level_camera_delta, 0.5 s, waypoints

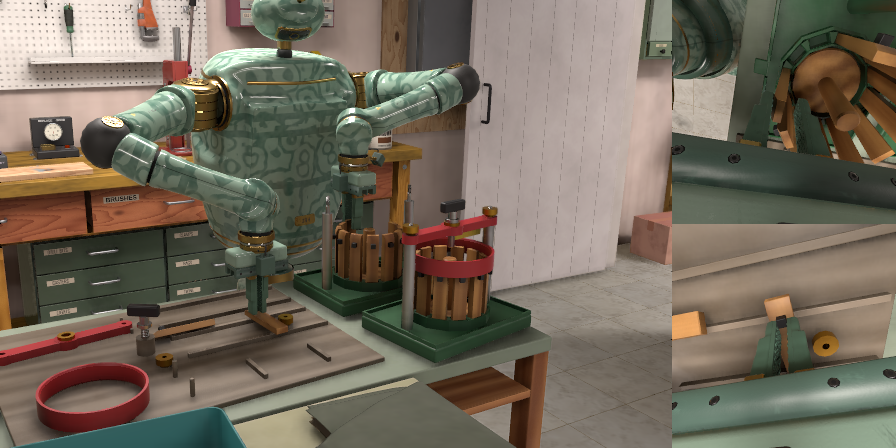R -147 528 1327, -1 100 1, 82 0 57, 9. L 40 425 1581, -1 100 2, 55 2 -83, 24. Base. Camera 570, 0 26 96, 100 -1 0

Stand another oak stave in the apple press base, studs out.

R508422500517539489491 L444424468489451519500 B500500500
